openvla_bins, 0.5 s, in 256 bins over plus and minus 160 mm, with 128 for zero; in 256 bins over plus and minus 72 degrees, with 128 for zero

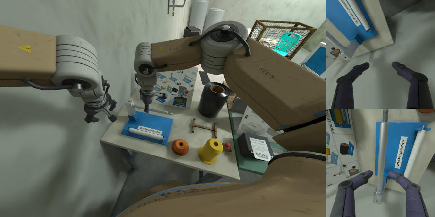R -76 -16 603, -9 43 90, -23 87 -44, 36, tips 0 -27 146, 0 26 146. L -257 24 473, -31 36 88, -62 62 -48, 53, tips 0 35 146, 0 -34 146. Base. Head -21 47. Camera 623, 0 -68 -74

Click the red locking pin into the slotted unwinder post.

213 145 119 118 104 116 75 128 128 128 128 127 128 129 127 128 128 128 128 108 128 128 128 128 128 128 128 128 128 128 128
